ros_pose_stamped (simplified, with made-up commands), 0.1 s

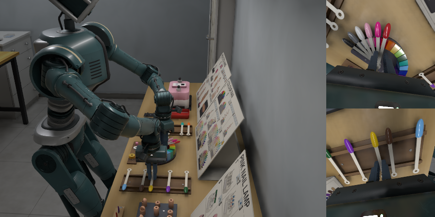R 347 -191 26, 1 -1 -100, -100 0 -1, 8. L 373 31 42, 1 0 -100, 50 -87 0, 17. Base. Camera 486 -1242 781, -8 91 -41, 100 8 -1
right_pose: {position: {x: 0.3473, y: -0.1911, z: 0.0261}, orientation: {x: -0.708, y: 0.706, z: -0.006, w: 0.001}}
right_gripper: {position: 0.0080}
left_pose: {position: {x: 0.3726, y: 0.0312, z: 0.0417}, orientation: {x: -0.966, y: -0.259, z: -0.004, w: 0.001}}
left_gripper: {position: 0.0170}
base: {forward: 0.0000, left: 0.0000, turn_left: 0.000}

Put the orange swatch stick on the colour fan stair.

right_pose: {position: {x: 0.3473, y: -0.1911, z: 0.0391}, orientation: {x: -0.720, y: 0.694, z: -0.006, w: 0.001}}
right_gripper: {position: 0.0000}
left_pose: {position: {x: 0.3753, y: 0.0366, z: 0.0537}, orientation: {x: -0.962, y: -0.271, z: -0.004, w: 0.001}}
base: {forward: -0.0001, left: -0.0002, turn_left: 0.000}
